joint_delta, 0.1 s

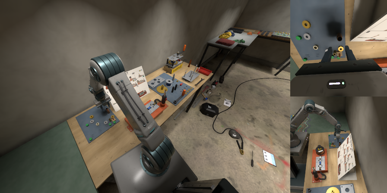R joints -11 39 4 101 -4 41 6, 567 125 110, 0 -1 -100, 19 -98 1, 42. Torso joints 594. Base. Camera -9 108 765, 57 -36 -73, -54 -84 0

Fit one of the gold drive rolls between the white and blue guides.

R449545499422502531545500 B500500500
